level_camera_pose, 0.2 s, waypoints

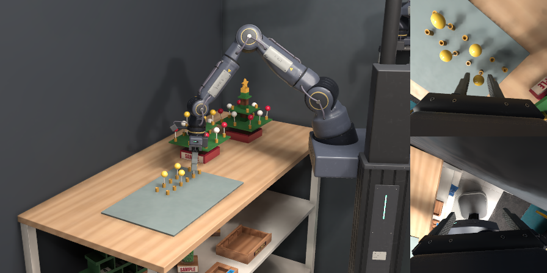R 769 602 2403, 0 100 0, 100 0 -8, 110. L -41 905 2095, -6 99 -12, -1 12 99, 40. Base. Camera 962, 0 35 94, 100 0 0
R692651851500600500600500492110 L490726774494599488499512599040 B500500500

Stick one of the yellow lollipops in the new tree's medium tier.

L490726774494599488499512599021
